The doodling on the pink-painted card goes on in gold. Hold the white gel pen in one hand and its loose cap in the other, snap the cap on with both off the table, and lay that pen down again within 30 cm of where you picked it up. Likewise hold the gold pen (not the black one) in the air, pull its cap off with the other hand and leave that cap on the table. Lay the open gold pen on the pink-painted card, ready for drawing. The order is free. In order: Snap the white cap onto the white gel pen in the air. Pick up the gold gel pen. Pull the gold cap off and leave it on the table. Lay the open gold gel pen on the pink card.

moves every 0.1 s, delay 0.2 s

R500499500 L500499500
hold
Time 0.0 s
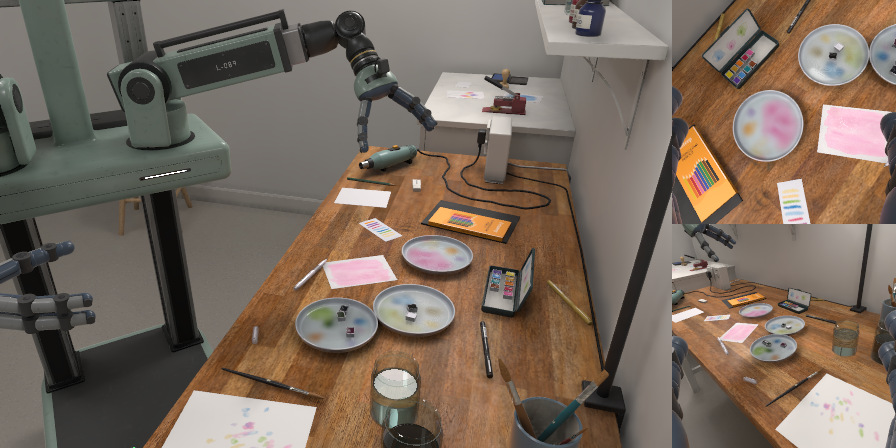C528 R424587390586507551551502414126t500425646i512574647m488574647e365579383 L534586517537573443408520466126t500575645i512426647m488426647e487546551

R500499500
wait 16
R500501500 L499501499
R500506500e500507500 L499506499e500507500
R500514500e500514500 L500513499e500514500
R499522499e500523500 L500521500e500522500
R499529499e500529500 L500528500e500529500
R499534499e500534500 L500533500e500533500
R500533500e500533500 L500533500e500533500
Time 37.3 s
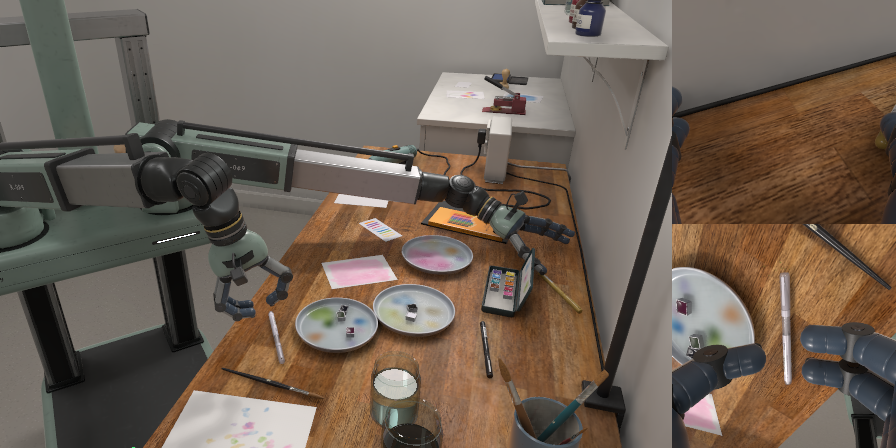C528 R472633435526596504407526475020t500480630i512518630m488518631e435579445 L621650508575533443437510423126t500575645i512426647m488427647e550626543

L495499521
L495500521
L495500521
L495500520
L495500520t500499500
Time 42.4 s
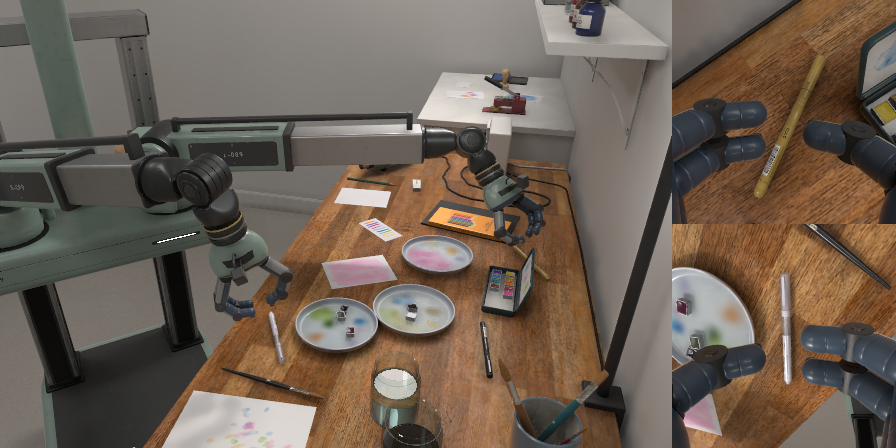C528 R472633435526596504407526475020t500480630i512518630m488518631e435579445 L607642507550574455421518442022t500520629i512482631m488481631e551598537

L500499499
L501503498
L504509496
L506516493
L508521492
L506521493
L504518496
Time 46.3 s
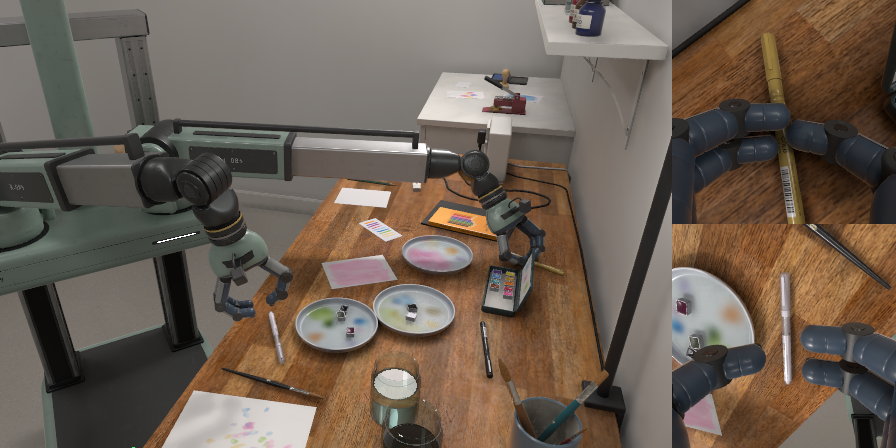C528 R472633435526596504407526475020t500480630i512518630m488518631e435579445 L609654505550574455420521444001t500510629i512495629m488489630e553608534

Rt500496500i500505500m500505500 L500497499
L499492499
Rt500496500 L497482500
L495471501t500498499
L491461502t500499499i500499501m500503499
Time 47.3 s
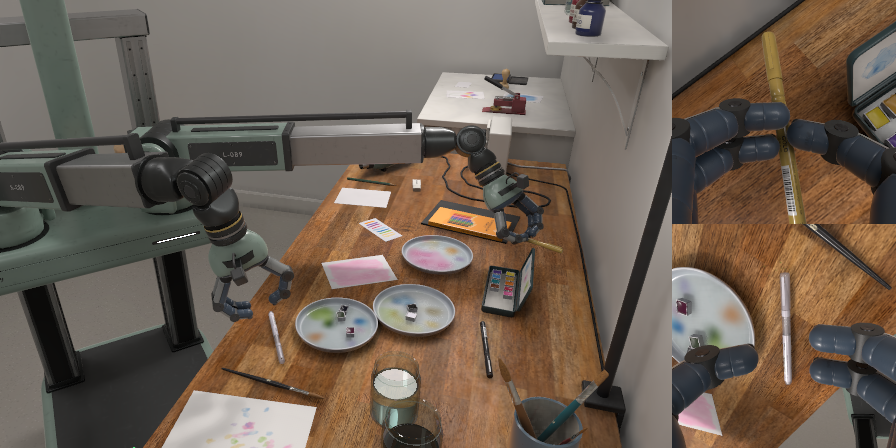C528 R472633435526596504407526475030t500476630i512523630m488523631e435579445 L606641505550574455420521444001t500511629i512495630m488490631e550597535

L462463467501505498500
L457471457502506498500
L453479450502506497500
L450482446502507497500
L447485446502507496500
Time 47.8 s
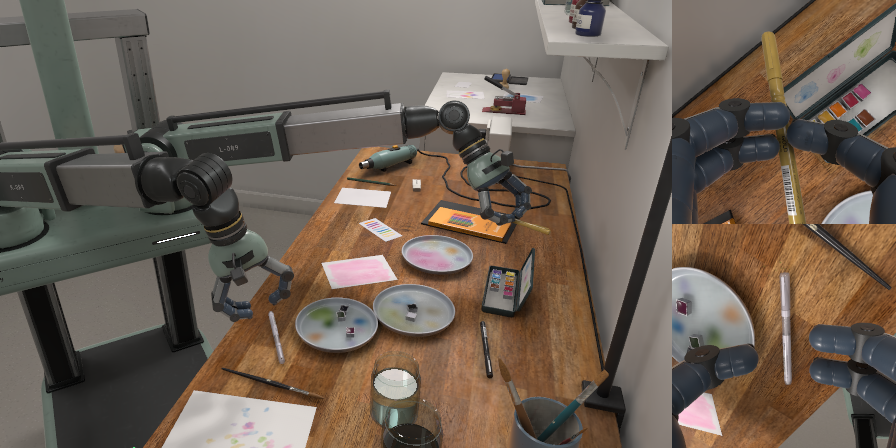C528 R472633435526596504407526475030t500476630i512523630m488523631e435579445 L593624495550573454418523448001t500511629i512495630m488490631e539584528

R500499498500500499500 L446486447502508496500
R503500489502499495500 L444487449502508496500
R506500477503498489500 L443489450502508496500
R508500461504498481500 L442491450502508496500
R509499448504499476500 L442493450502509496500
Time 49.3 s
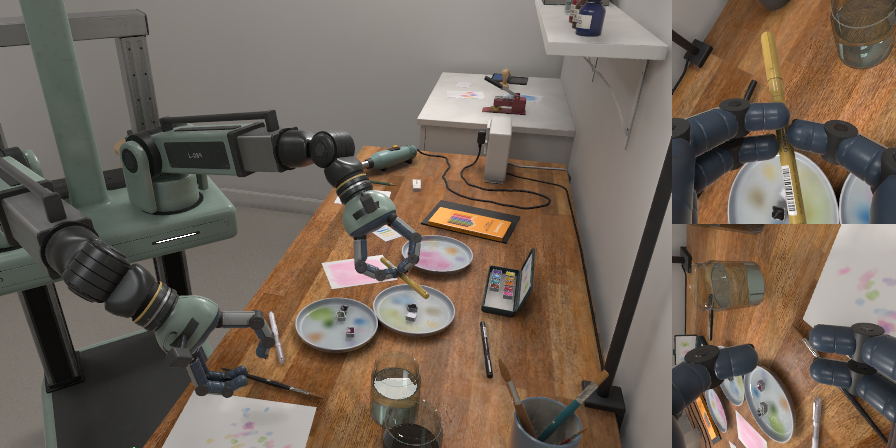C528 R475628395574567504435573480030t500476630i512523630m488523631e414590412 L527619437545567442411541479001t500511629i512495630m488490631e482583489

L439511456498511494500
L438512458498511495500
R500499500 L437511460498512495500
L437511463498511495500
L445509469498510495500
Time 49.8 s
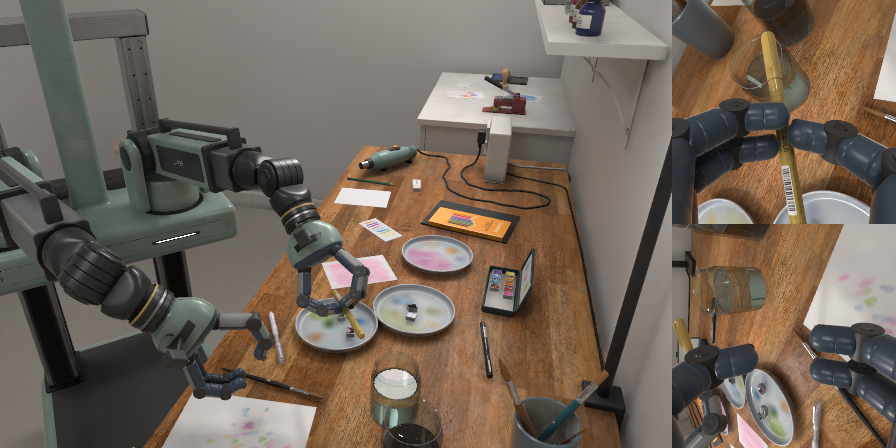C528 R475628394575566503436574479030t500476630i512523630m488523631e413590411 L504624419542563435413548490001t500511629i512495630m488490631e464589479

L456506477498508496500
L472504486
hold
hold
hold
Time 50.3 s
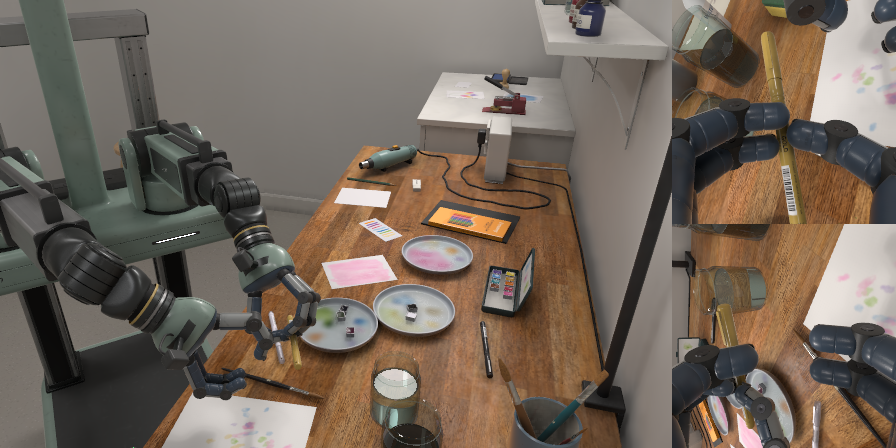C528 R475628394575566503436574479030t500476630i512523630m488523631e413590411 L486627409538559429415553499001t500511629i512495630m488490631e450593474

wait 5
L501500501
hold
hold
L500499500
hold
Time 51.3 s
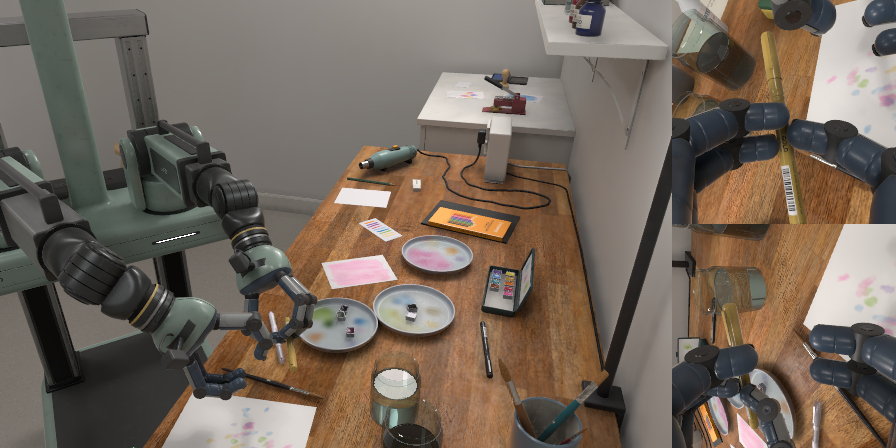C528 R475628394575566503436574479030t500476630i512523630m488523631e413590411 L486627409538559429415553499001t500511629i512495630m488490631e450594474

hold
R505497501500500502500t500503500i500499500m500499500
R511494503499500505500t500507497i500496498m500495498
R520490504498501508500t500503499i500499500m500498500
R525487505498502511500t500506497i500495498m500495498
R527490505498502510500t500500501i500498501m500498501
R526494504498502509500t500501500i500497500m500497500
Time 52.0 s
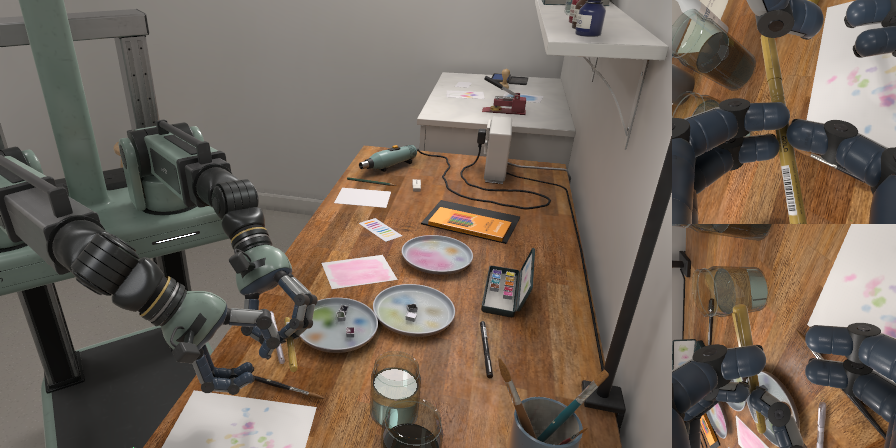C528 R479626395571570502432570479023t500480628i512521630m488520630e417587412 L486627409538559429415553499001t500511629i512495630m488490631e450594474

R521501503t500497502i500501501m500501501
R516506502t500502499i500498499m500497499
R511508501t500499501i500500501m500500501
R508507500
hold
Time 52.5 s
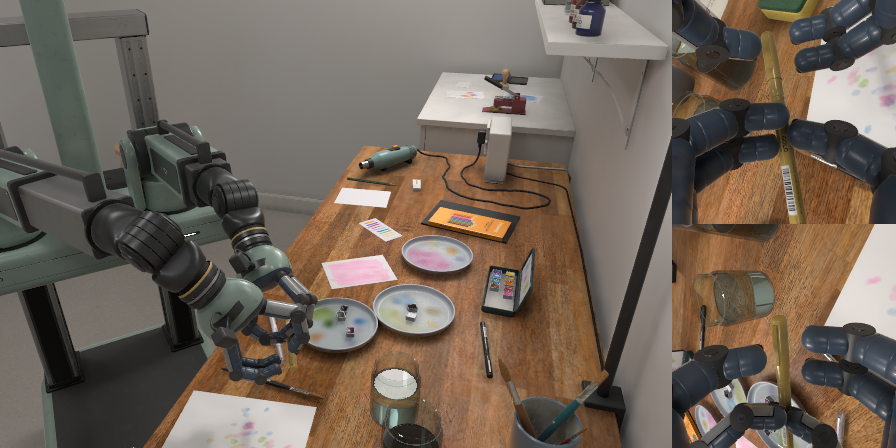C528 R487625396565576499425563479020t500481629i512518630m488518630e429582414 L486627409538559429415553499001t500511629i512495630m488490631e450594474

R502502500m500501500
hold
Rt500505500i500495500m500495500
R500499500
Ri500495500m500495500
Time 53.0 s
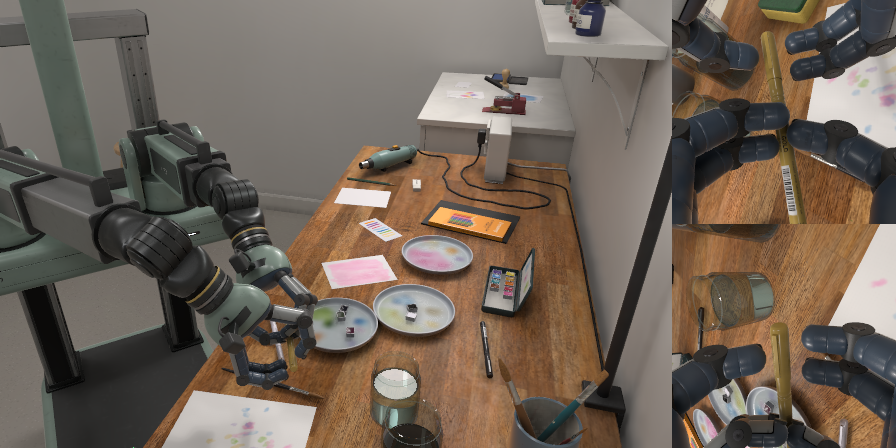C528 R489628396564577499425563479020t500481629i512518631m488518631e431584414 L486627409538559429415553499001t500511629i512495630m488490631e450594474

Rt500503500i500495500m500495500
Rt500503500i500495500m500495500
Rt500503500i500495500m500495500
Rt500501498i500498498m500498498
Rt500507495i500494496m500494496
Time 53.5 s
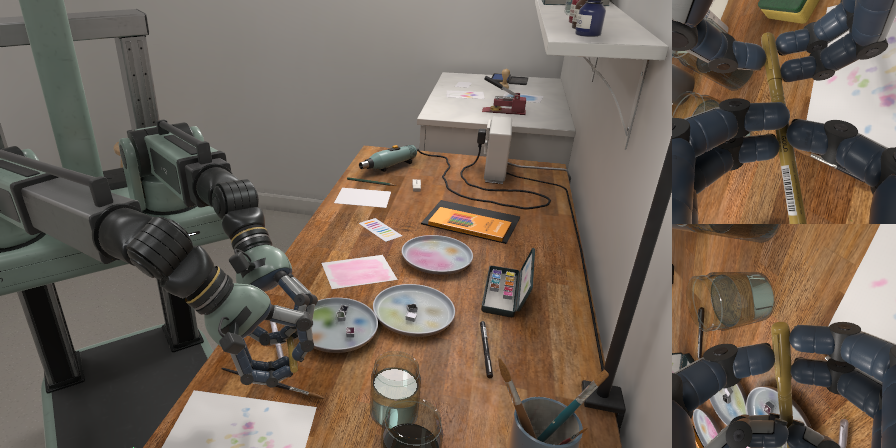C528 R489628396564577499425563479008t500486630i512511631m488511631e431584414 L486627409538559429415553499001t500510629i512495630m488490631e450594474

Rt500513491i500490493m500490493
Rt500514491i500489493m500489493
Rt500514492i500488494m500488494
Rm500488494
hold
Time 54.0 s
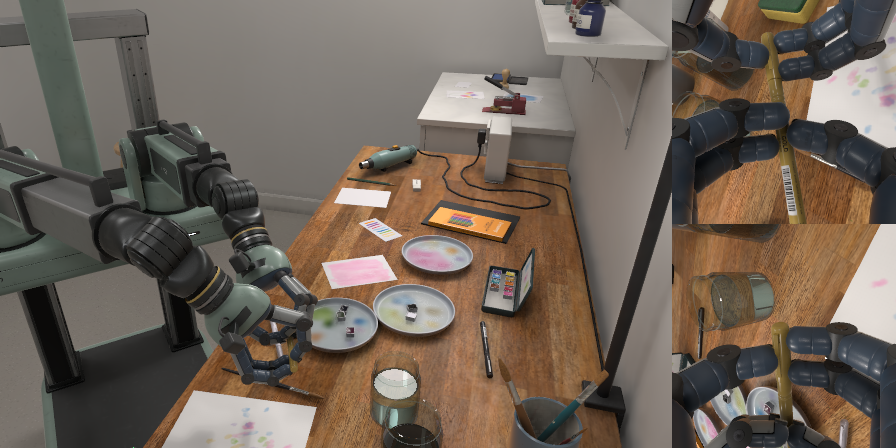C528 R489628396564577499425563479004t500488628i512509629m488509630e431584414 L486627409538559429415553499001t500510629i512495630m488490631e450594474

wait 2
Lt500499500m500501500
Lt500501500i500499500m500499500
Lt500504500i500496500m500496500
Lt500506500i500494500m500494500
Lt500512501i500485500m500489499
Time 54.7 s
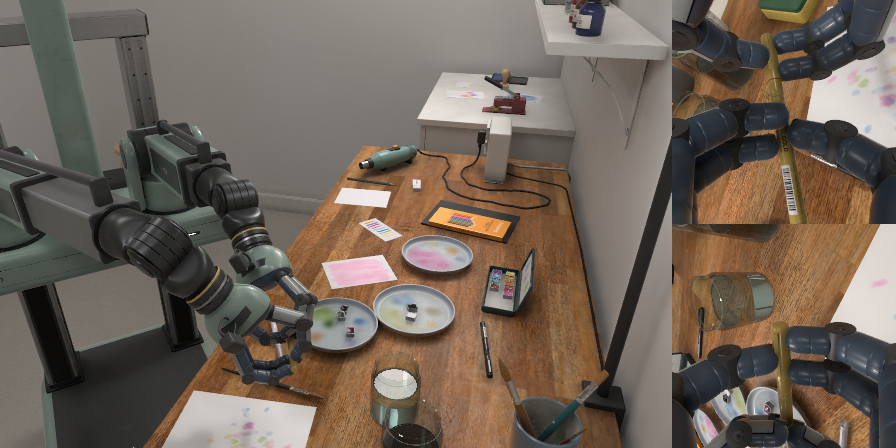C528 R489628396564577499425563479003t500488629i512509630m488509630e431584414 L486627409538559429415553499002t500511630i512494630m488490631e450594474

Lm500491500
Lt500506500i500490501m500494500
hold
hold
Li500499500
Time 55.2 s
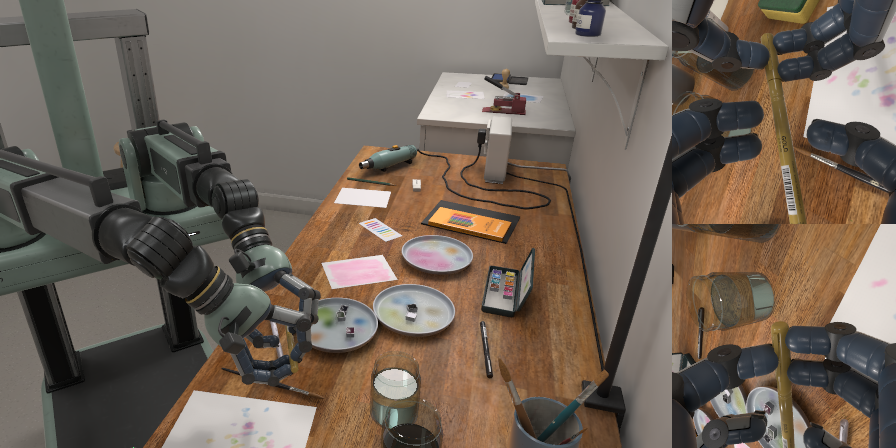C528 R489628396564577499425563479003t500488629i512509630m488509630e431584414 L486627409538559429415553499027t500523630i512479630m488479631e450594474

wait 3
L500499500501500501500
L500499502504500506500
L501499504508499513500
L501499507513498523500
L501499509518497530500
L501498510521497535500
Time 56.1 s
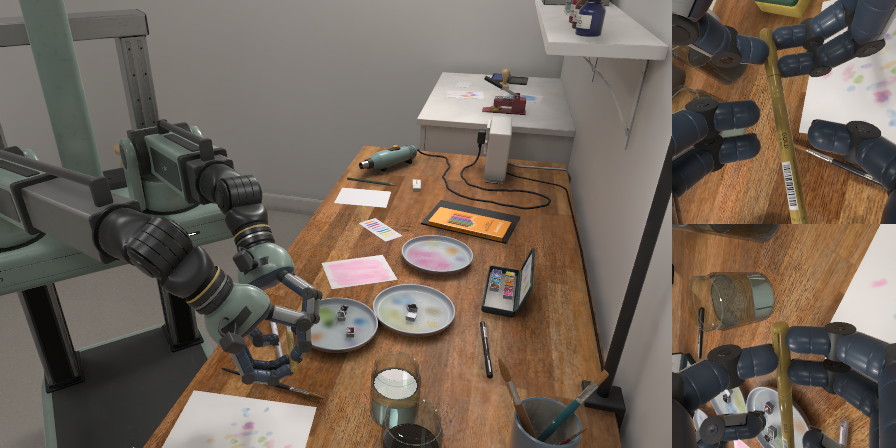C528 R489628396564577499425563479003t500488629i512509630m488509630e431584414 L486628410533565432411546501028t500523630i512478631m488478631e451592473

L502498511523497537500
L502498510523497538500
L502498507524497539500
L502499504524497539500
L503499502523498538500
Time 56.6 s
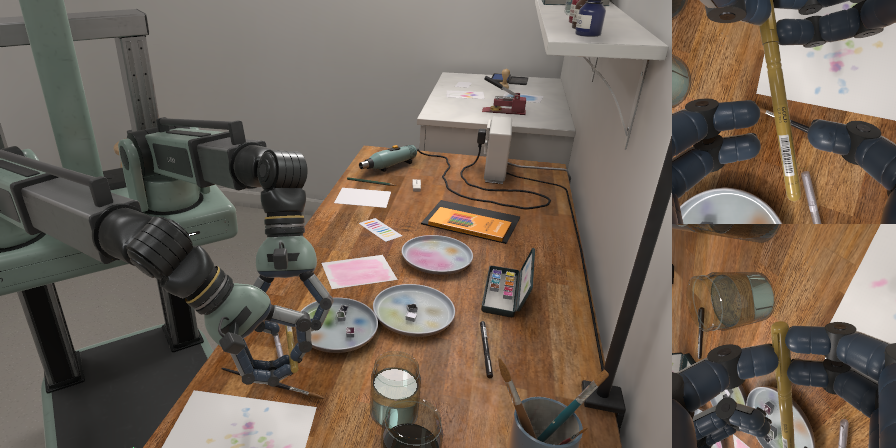C528 R489628396564577499425563479003t500488629i512509630m488509630e431584414 L486628414499589454400501503028t500523630i512478631m488478631e469580462

L503499501520498532500
L503498500516499525500
L502498500510499516500
hold
hold
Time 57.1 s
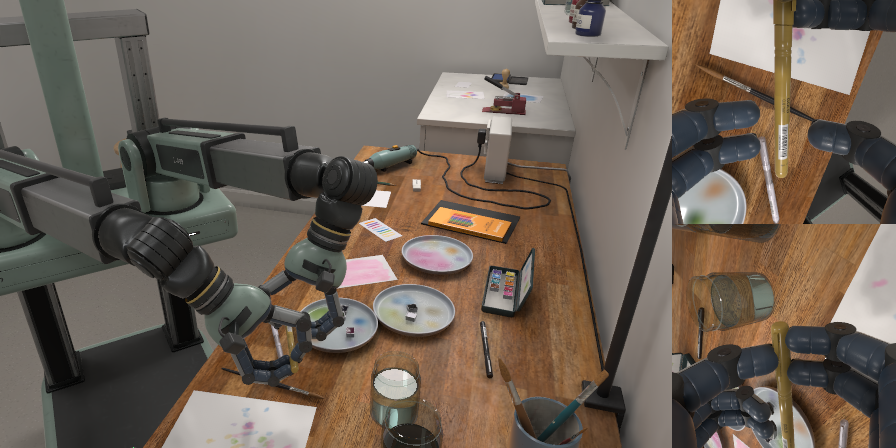C528 R489628396564577499425563479003t500488629i512509630m488509630e431584414 L486628415461589478409459495028t500523630i512478631m488478631e492578448

hold
hold
L498501499t500496500i500504500m500504500
L497504499t500496498i500503499m500503499
L496506498t500497500i500503500m500503500
L496507498t500497498i500503499m500503499
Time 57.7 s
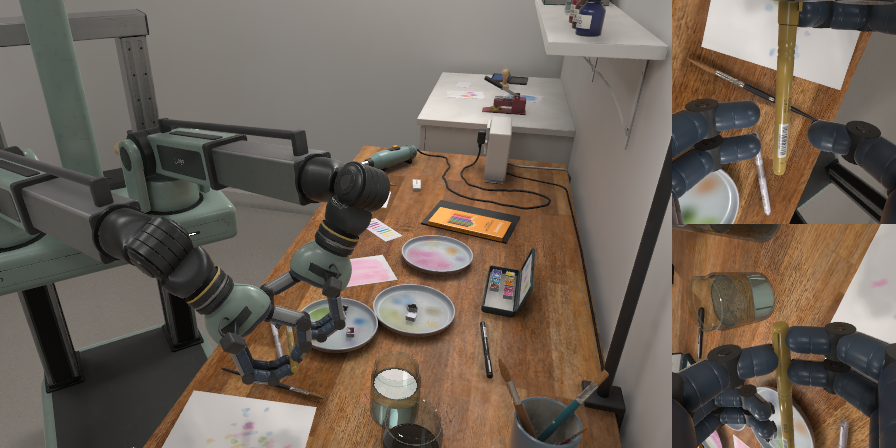C528 R489628396564577499425563479003t500488629i512509630m488509630e431584414 L486628415456588480411454493027t500522630i512479631m488479631e496579445

L497505498t500499500i500501500m500501500
Lt500498499i500502499m500503499
Lt500501501i500500501m500500501
L499500500
Lt500496501i500504501m500504501
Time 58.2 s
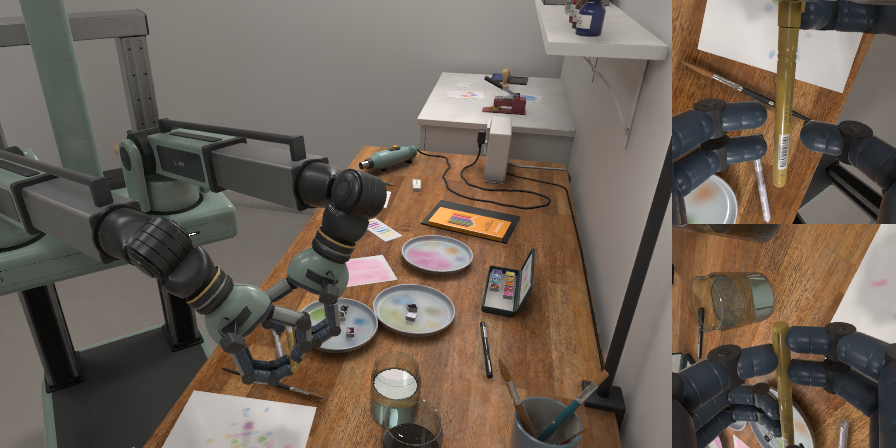C528 R489628396564577499425563479003t500488629i512509630m488509630e431584414 L485631414456588480411454493019t500518629i512482630m488483630e495581445

Li500505500m500505500
Lt500495500i500505500m500506500
Lt500496500i500505500m500506500
Lt500497500i500505500m500506500
Lt500499500i500505500m500501499
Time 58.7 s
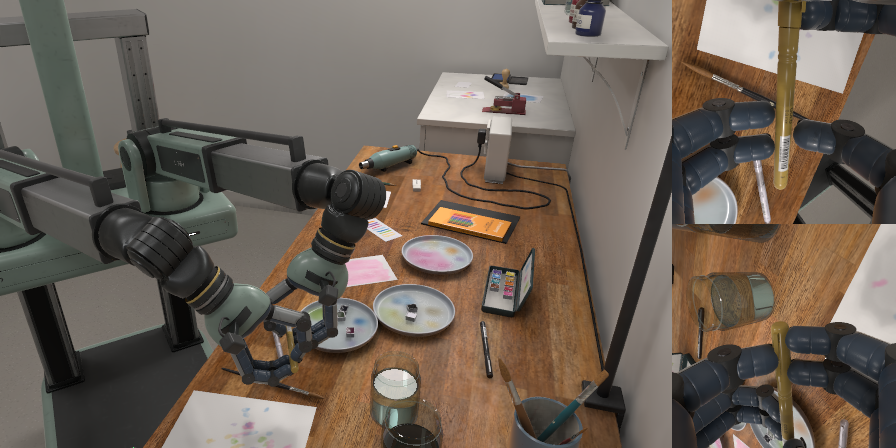C528 R489628396564577499425563479003t500488629i512509630m488509630e431584414 L485631414456588480411454493010t500514630i512487631m488488631e495581445

Lt500499498i500502498m500503498
Lt500492494i500506495m500507495
Lt500487491i500510493m500512493
Lt500486491i500511493m500512493
Li500512494m500513494
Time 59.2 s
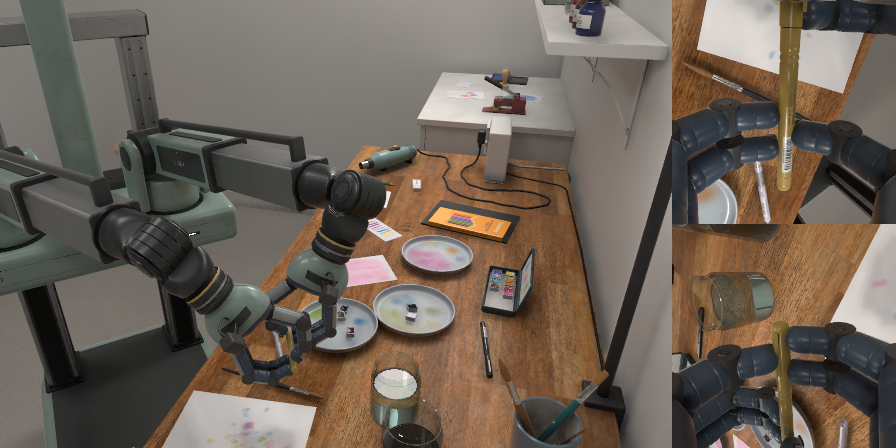C528 R489628396564577499425563479003t500488629i512509630m488509630e431584414 L485631414456588480411454493006t500513629i512490630m488490630e495581445

Lt500487492m500513493
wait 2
R500499498
R500498496
R501498494
R501498491
R501497488 L499499501
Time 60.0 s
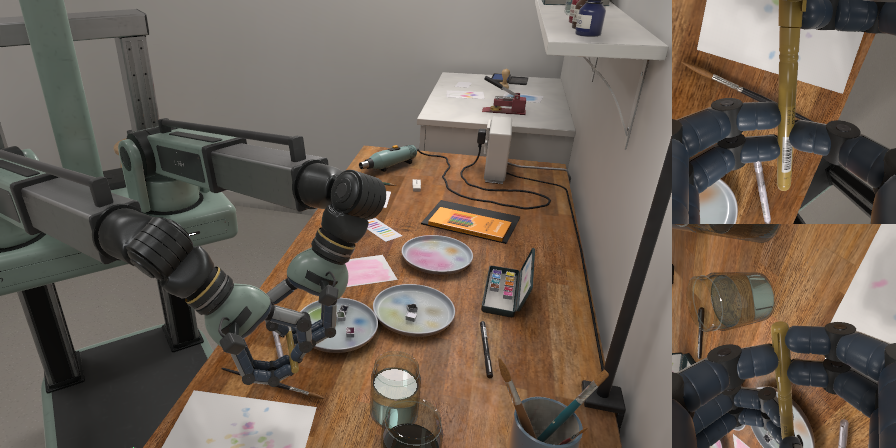C528 R489628396564577499425563479003t500488629i512509630m488509630e431584413 L485631414456588480411454493004t500511628i512491630m488491630e495581445

R501497486
R502496482
R503496479
R503496477
R503496478
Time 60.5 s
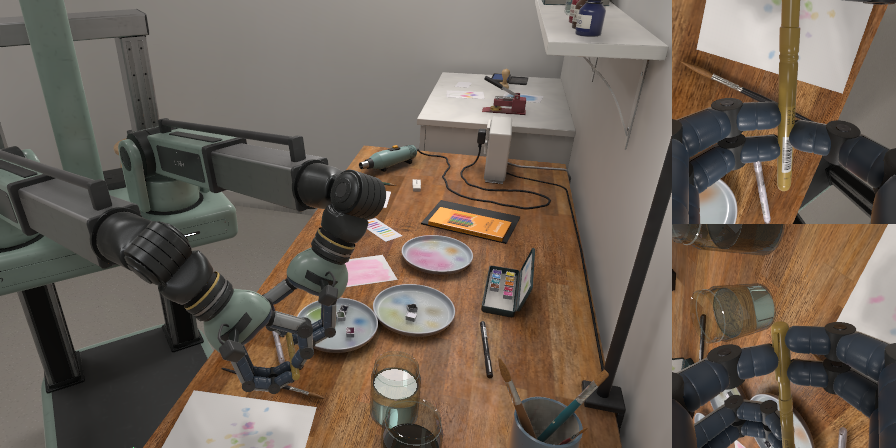C528 R490627391564577499425563479003t500488629i512509630m488509630e432584409 L484631414456588480411454493004t500511628i512491630m488491630e495581445

R502497484
hold
hold
hold
hold
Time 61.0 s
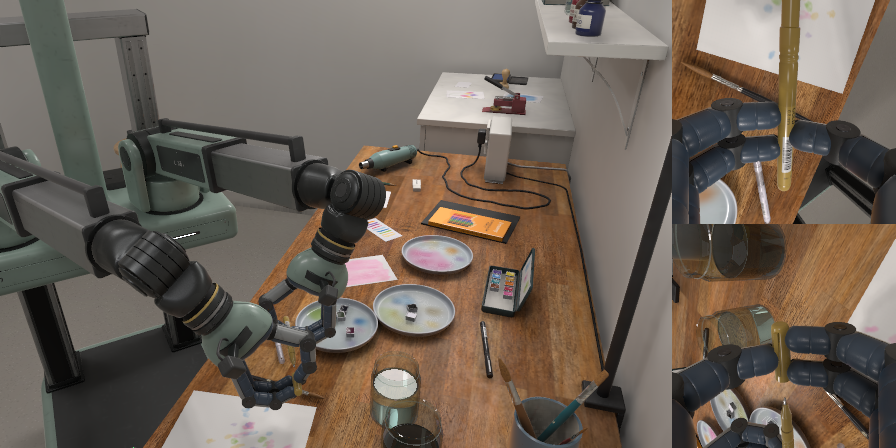C528 R491626384564577499425563479003t500488629i512509630m488509630e434583402 L484631414456588480411454493004t500511628i512491630m488491630e495581445

R497503512500502503500 L507501510498502494500
R494508525501504506500 L514503522495503488500
R489514543501507511500 L525505538491505479500
R485519555502510514500 L532505551489507472500
R480522563502512516500 L536504560490509468500
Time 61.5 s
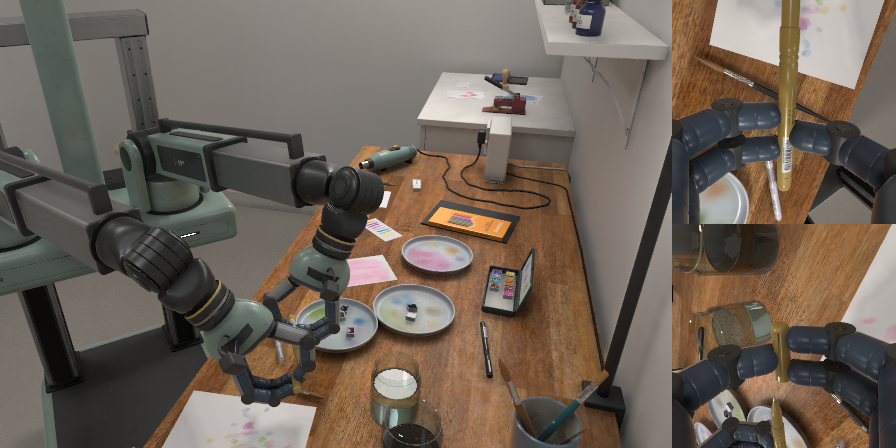C528 R490628388562579498422560481003t500488629i512509630m488509630e434583405 L487632418462590479408460496004t500511628i512491630m488491630e494581447

R475524565503512517500 L537503564493511466500
R470526563504512519500 L536503566497512467500
R467527561506512520500 L534503567500513469500
R464528558509512521500 L532504568503515473500
R463529556511511521500i500488492 L529506569506516476500
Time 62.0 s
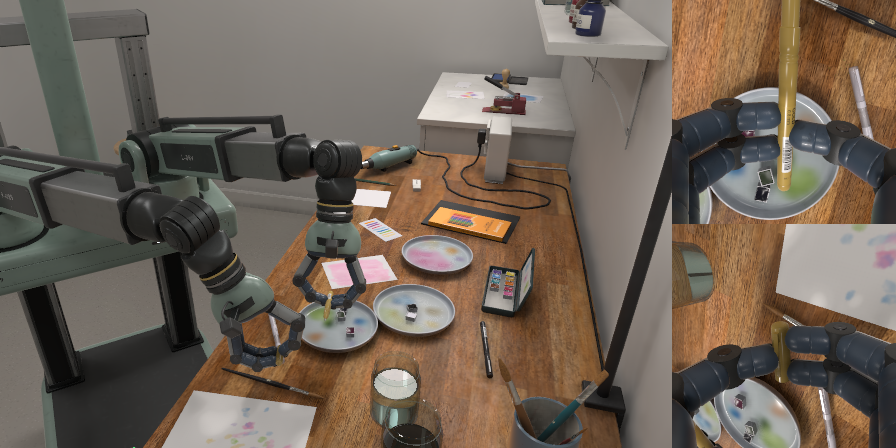C528 R481637411543590493410542496003t500488629i512509630m488509630e435585428 L502634440497596471401501511004t500511628i512491630m488491630e486580472

R462529551512510521500 L527510569509517481500
R465529546512508520500 L524513570512518485500
R473527532509506515500 L522517570514519491500
R484524519 L519520570515520495500
R492519508 L515522570515520500500
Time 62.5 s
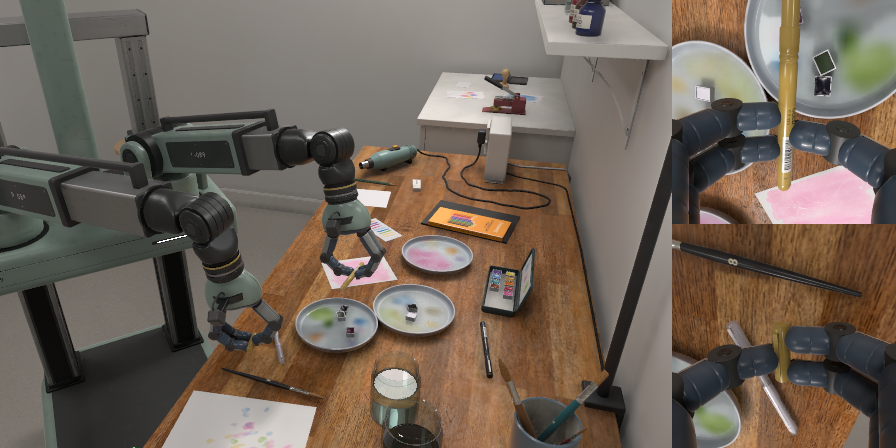C528 R467649432517599502402516513003t500488629i512509630m488509630e435590443 L514638467518596477410526534003t500511628i512491630m488491630e482584493

R497514503 L512524569514521503500
R499508501501500501500 L508525566513520505500
Rt500510494i500491495m500491495 L505526560512518506500
Rt500504498i500497498m500497498 L502526543508513505500
Rt500499500i500501500m500501500 L500524526505508503500
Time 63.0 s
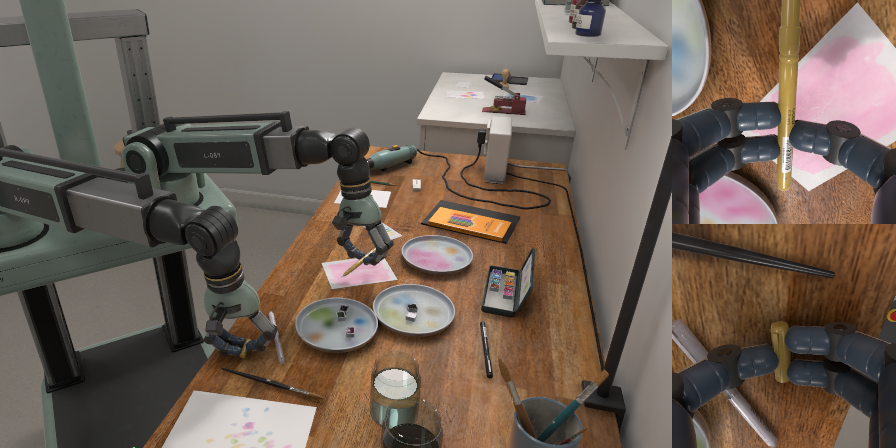C528 R464655435511599505402510515003t500488629i512509630m488509630e435596445 L519647494513599490423517561003t500511628i512491630m488491630e487589509

Rt500497500i500503500m500503500 L500519512
Rt500495500i500505500m500505500 L500513505
Rt500493500i500508500m500508500 L499507501
Rt500495500 L499503500t500490495i500509495m500510495
Rt500498500i500504500m500504500 Lt500497498i500503498m500504498
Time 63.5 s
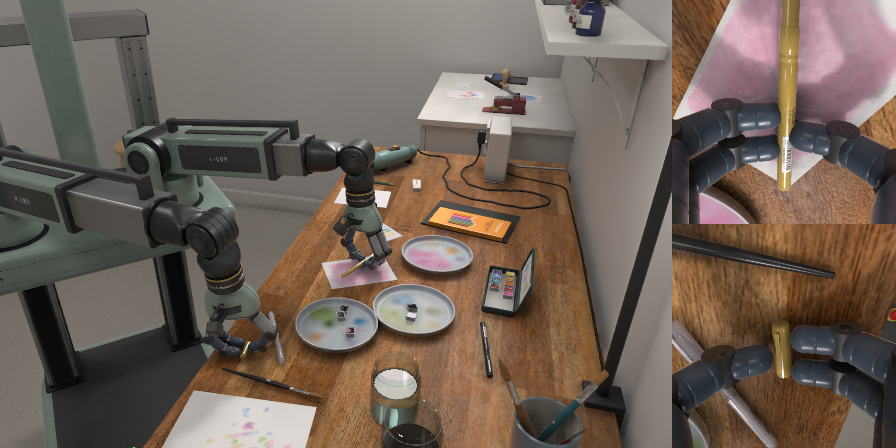C528 R464656435511599505402510515012t500484629i512513630m488513630e435596445 L519655503509599495428510569003t500511628i512491630m488491630e490596515

Rm500501500 Lt500501500i500499500m500499500
Lt500503500i500497500m500497500
Lt500504500i500495500m500495500
Lt500507500i500492500m500491500
Lt500505500i500494500m500493500
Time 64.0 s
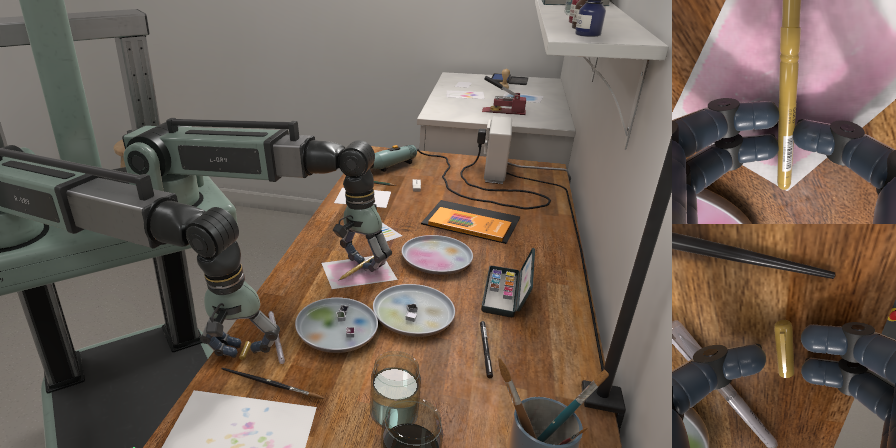C528 R464656435511599505402510515020t500480629i512518630m488518631e435596445 L519656503509599495428510569009t500514629i512489630m488489631e490597515

Lt500502500
hold
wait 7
R499494500 L500494500
R499488500t500494500i500506500m500506500 L500488500t500505500i500495500m500495499
R499478500t500485503i500517505m500517505 L499478500t500515503i500483504m500483504
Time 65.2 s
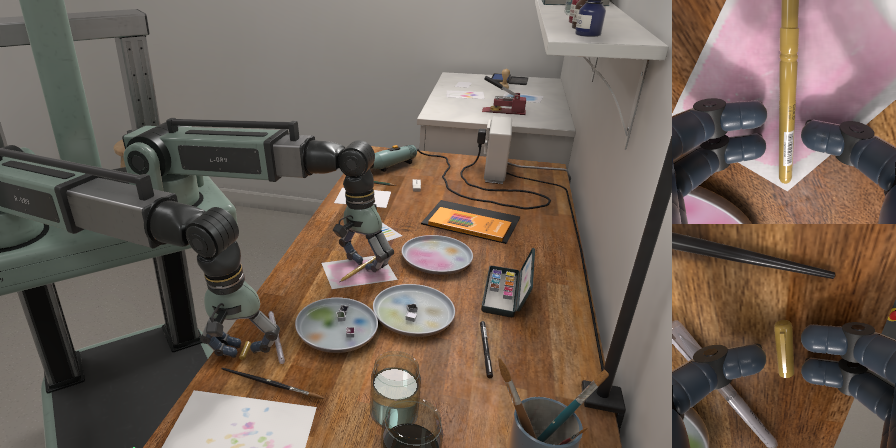C528 R464656435511599505402510515020t500480629i512518630m488518631e435596445 L519656503509599495428510569021t500519629i512482630m488482631e490597515

R497469501t500484505 L497469501t500517505i500483505
R494458502t500489504 L493458502t500512504i500488504
R490450505 L490450503
R487445506i500502500m500502500 L486445505
R485445507 L484446505
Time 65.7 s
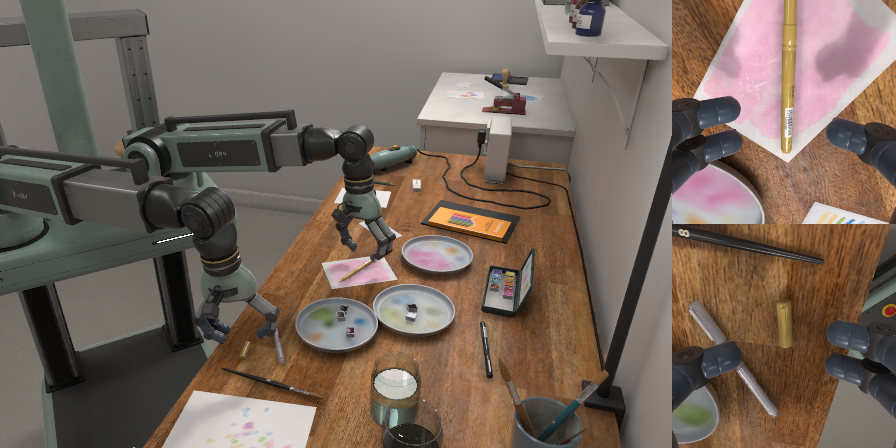C528 R463646436511599505402510515052t500464634i512534635m488534635e435590445 L518646504509599495428510569053t500536634i512465635m488466635e490590515

R486453507 L485453505
R488464506 L487464504
R492477504 L491477503
hold
hold
